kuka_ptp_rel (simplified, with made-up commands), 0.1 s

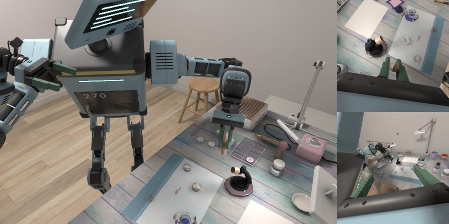R joints 87 27 -6 143 -84 82 13, 341 -80 378, 18 95 -26, 98 -18 4, 110. L joints -25 70 64 130 -95 67 -6, 408 445 125, 51 -21 -83, -45 -89 -6, 17. Torso joints 328. Camera 1051 170 719, -82 9 -56, 10 100 1

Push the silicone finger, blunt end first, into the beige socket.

L: PTP_REL {A1 -0.06, A2 2.91, A3 0.16, A4 2.10, A5 -4.46, A6 2.18, A7 6.09}
L: GRIP(0.4)
